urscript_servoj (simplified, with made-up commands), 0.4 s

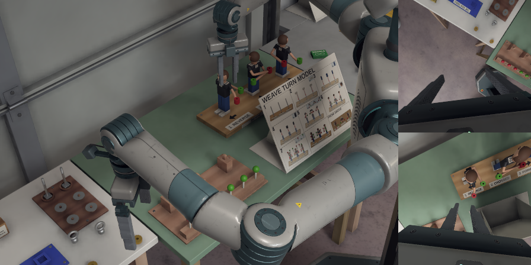R joints 93 62 -94 118 -90 89 124, 524 -344 238, 1 -1 -100, -93 -37 0, 36. L joints 101 56 -84 87 -84 105 -147, 628 427 380, 0 0 -100, 0 -100 0, 128. Torso joints 780. Base. Camera 304 1227 1357, 16 -74 -65, -98 -17 -5
right: servoj([1.6274, 1.0779, -1.6329, 2.0511, -1.5648, 1.5496, 2.1591])
right: rq_move(183)
left: servoj([1.7673, 0.9717, -1.4748, 1.5221, -1.4704, 1.8318, -2.5716])
left: rq_move(0)
set_torso([0.780])
set_base([0.000, 0.000, 0.0000])

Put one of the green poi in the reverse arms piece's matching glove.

right: servoj([1.5341, 0.8111, -1.6777, 2.2349, -1.6782, 1.4811, 2.2265])
left: servoj([1.7656, 0.9726, -1.4749, 1.5227, -1.4705, 1.8296, -2.5721])
set_torso([0.781])
